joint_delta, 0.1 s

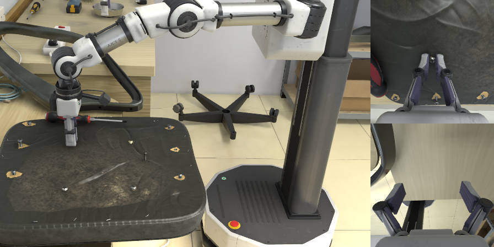R joints 127 0 67 0 -60 0, 679 -248 239, 0 0 -100, 0 -100 0, 96. L joints 99 17 34 -3 -64 164, 719 441 90, 1 0 -100, 1 100 0, 12. Torso joints 599. Camera 516 1561 767, -8 -87 -49, -100 6 5

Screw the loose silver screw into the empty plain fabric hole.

R499500499500499500500 L493500491504495282497
